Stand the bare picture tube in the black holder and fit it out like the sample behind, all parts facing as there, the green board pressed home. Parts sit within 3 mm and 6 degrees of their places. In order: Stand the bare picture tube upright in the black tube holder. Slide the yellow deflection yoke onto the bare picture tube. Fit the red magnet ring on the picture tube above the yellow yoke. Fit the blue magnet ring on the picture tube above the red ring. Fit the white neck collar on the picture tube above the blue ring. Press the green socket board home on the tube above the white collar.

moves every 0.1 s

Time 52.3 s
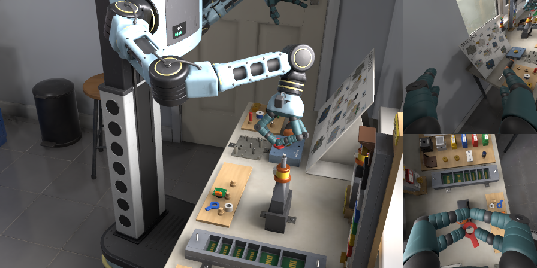C530 R543652495477589461411498546000t519494609i519508609m481515609r481485609e479611505 L583625697554536424417535458112t519566631i519434631m481434631r481566631e492644713

R504503486500520499500e515489506
R503502489500516499500e513489505
R502501492500512500500e509489504
R501500495500507500500
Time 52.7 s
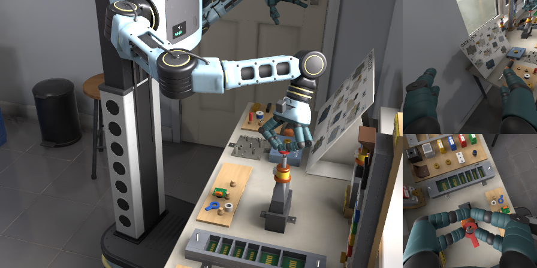C530 R544653492471589466422498562000t519494609i519508609m481515609r481485609e484607507 L583625697554536424417535458112t519566631i519434631m481434631r481566631e492644713

hold
R499500499
R499500499500500499500
hold
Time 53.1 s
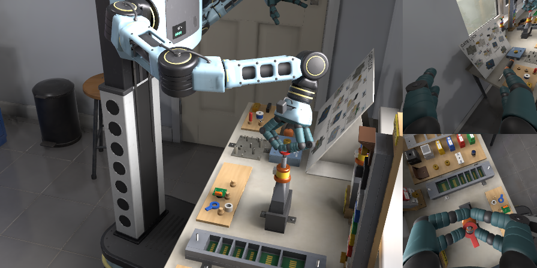C530 R545653491470590467423498563000t519494609i519508609m481515609r481485609e484606507 L583625697554536424417535458112t519566631i519434631m481434631r481566631e492644713

hold
hold
R498501501500501499500
R498503501499502499500e499497499
R498507501499502499500e499496499
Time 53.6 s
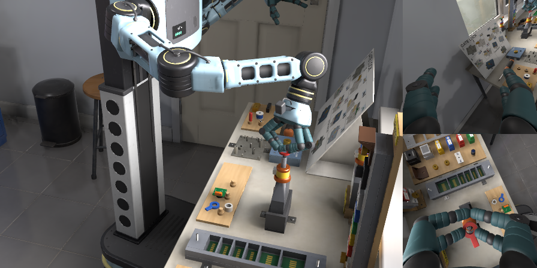C530 R544654492471590467424499564000t519494609i519508609m481515609r481485609e484606507 L583625697554536424417535458112t519566631i519434631m481434631r481566631e492644713

R499509500499502499500
R499512500
R499514500
R499517500
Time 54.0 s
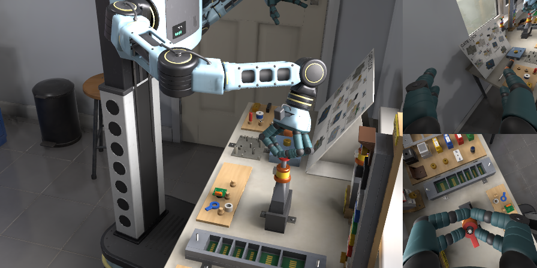C530 R545658492471590467424500566000t519494609i519508609m481515609r481485609e484606507 L583625697554536424417535458112t519566631i519434631m481434631r481566631e492644713

R499518500
R498516500
R498511500
Rt500496500i500503499m500500499r500500499
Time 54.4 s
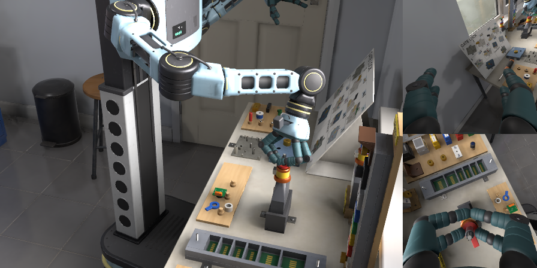C530 R544663492471590467424500566000t519494609i519508609m481515609r481485609e484609508 L583625697554536424417535458112t519566631i519434631m481434631r481566631e492644713

R499502500t500487501i500512501m500505500r500494500
Rt500482501i500517501m500509501r500491501
Rm500509501r500491501
hold
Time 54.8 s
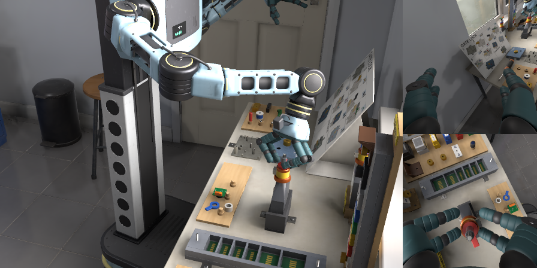C530 R544664492471590467424500566029t519477610i519523610m481523609r481477609e484609508 L583625697554536424417535458112t519566631i519434631m481434631r481566631e492644713

Rt500497500
hold
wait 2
R500496501
R501491502
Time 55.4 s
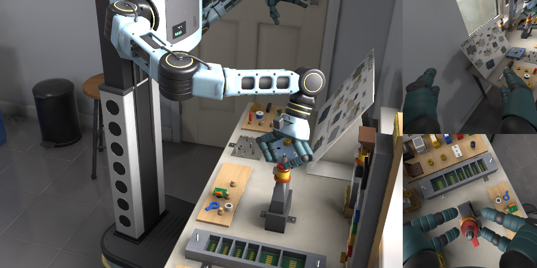C530 R545663492471590467424500565033t519476610i519525610m481525610r481475609e484609508 L583625697554536424417535458112t519566631i519434631m481434631r481566631e492644713

R503482505
R505474508e507487502
R506470511501499500500e508481502
R506471513503497500500e506476501
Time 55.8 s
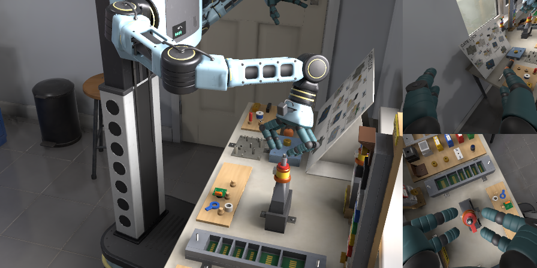C530 R547655495471590467424500565033t519476610i519525610m481525610r481475609e486605508 L583625697554536424417535458112t519566631i519434631m481434631r481566631e492644713

R504480515506493500500t500502499i500497499m500497499r500503499e502479499
R500491517508490500500i500498499m500498499r500502499e498486497
R497504519511486500500i500497499m500497499r500503499e494496495
R494513519513484500500i500499500m500499500r500501500
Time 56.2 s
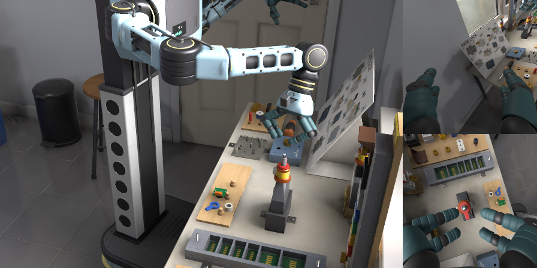C530 R548652501475593472416494554029t519477609i519523609m481522609r481478609e485599507 L583625697554536424417535458112t519566631i519434631m481434631r481566631e492644713

R493519520514482500500
R492520520515482500500
R492520520515481499500
R491518520515481499500
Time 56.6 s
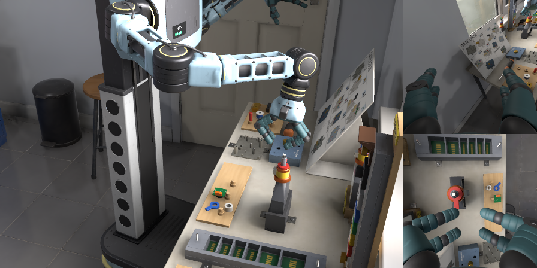C530 R545659508481597484406487532029t519477609i519522609m481522609r481478609e481603505 L583625697554536424417535458112t519566631i519434631m481434631r481566631e492644713

R491517520514481498500
R490516520514482496500
R490516519514482496500
R489515519514482495500
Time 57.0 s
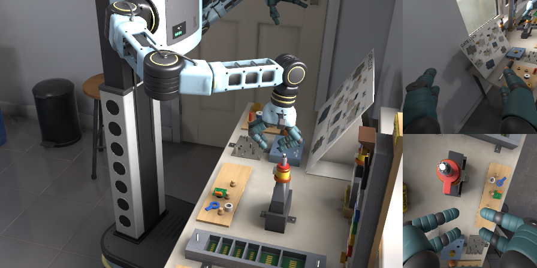C530 R543665516487599496401487508029t519477609i519522609m481522609r481478609e476606502 L583625697554536424417535458112t519566631i519434631m481434631r481566631e492644713

R489514519513481495500
R489514518513481494500
R489513516512481493500
R488512515512481492500
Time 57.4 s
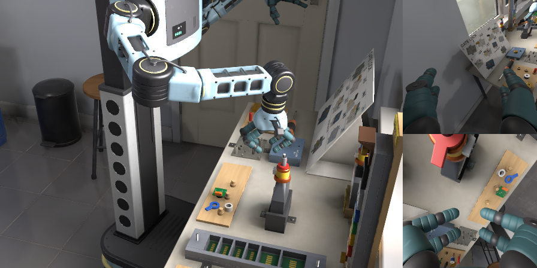C530 R539670522493599509401495484029t519477609i519522609m481522609r481478609e470609500 L583625697554536424417535458112t519566631i519434631m481434631r481566631e492644713

R488511515511482491500
R488511514511482490500
R488511512510482489500
R488510510509482488500
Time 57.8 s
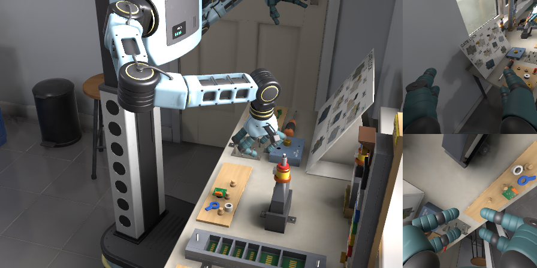C530 R536674527502598520408510462029t519477609i519522609m481522609r481478609e462611498 L583625697554536424417535458112t519566631i519434631m481434631r481566631e492644713

R488509509508482488500
R487508507507482487500
R487508505506482486500
R487508503505483485500
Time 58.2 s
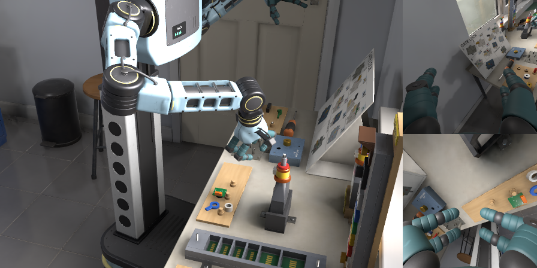C530 R532677530512595530421528445029t519477609i519522609m481522609r481478609e453613497 L583625697554536424417535458112t519566631i519434631m481434631r481566631e492644713

R486508501504483485500
R486508498502483484500
R486507496501483483500
R486506494499484483500
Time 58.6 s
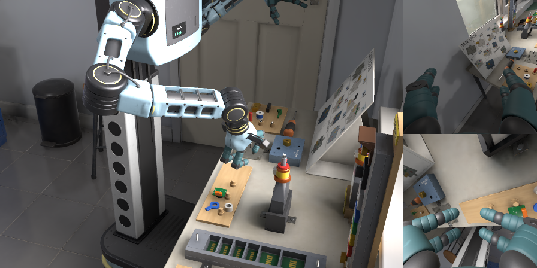C530 R528680529524590536441542431029t519477609i519522609m481522609r481478609e443612497 L583625697554536424417535458112t519566631i519434631m481434631r481566631e492644713

R486506492497484483500
R486506489495484484500
R486506487493485484500
R487505486492485484500
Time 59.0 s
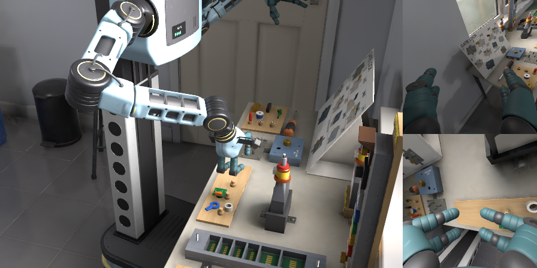C530 R524682526534587535464547419029t519477609i519522609m481522609r481478609e434610497 L583625697554536424417535458112t519566631i519434631m481434631r481566631e492644713

R487505485491485485500
R486505484490485486500
R486504483488486486500
R486503482487486487500
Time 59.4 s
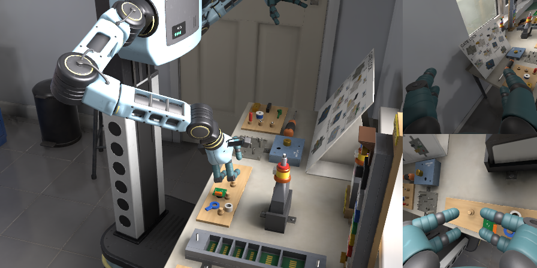C530 R519684520543585531487540409029t519477609i519522609m481522609r481478609e427606498 L583625697554536424417535458112t519566631i519434631m481434631r481566631e492644713

R487502482486486488500
R487501482485486489500
R488500483484486490500
R489500483484486491500
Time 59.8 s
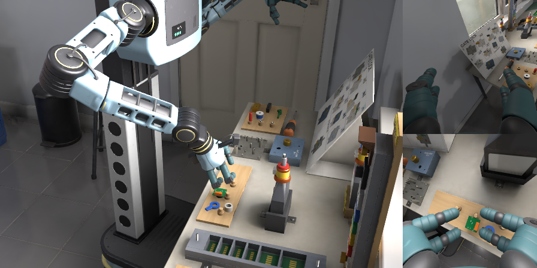C530 R515684514550583524508523403029t519477609i519522609m481522609r481478609e421602500 L583625697554536424417535458112t519566631i519434631m481434631r481566631e492644713

R489502484484486492500
R490504485485487492500
R491509488487489494500
R493514490490492495500
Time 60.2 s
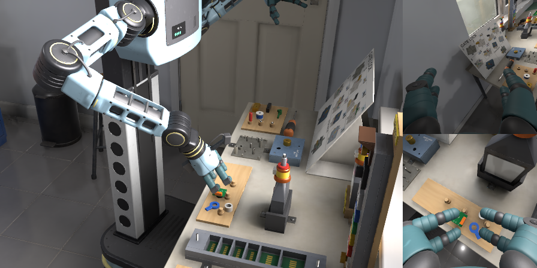C530 R512686509554583517524505403029t519477609i519522609m481522609r481478609e418600501 L583625697554536424417535458112t519566631i519434631m481434631r481566631e492644713

R496516494
R498514497497498498500
R499509499
R499505500
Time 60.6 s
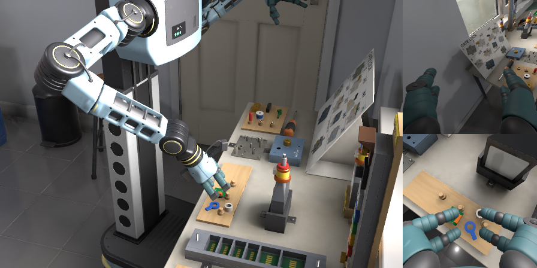C530 R511690507555582516527500404029t519477609i519522609m481522609r481478609e419601500 L583625697554536424417535458112t519566631i519434631m481434631r481566631e492644713

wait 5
R500499500
hold
hold
R500504500
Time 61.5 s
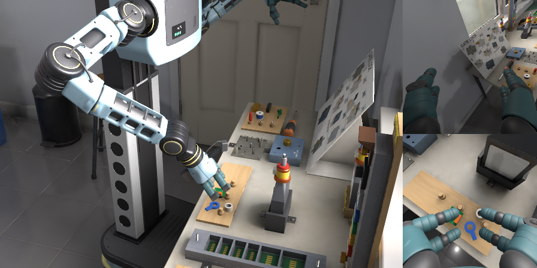C530 R511691507555582515526500404029t519477609i519522609m481522609r481478609e419601500 L583625697554536424417535458112t519566631i519434631m481434631r481566631e492644713

R500509501
R500516501
R500521500
R500523500
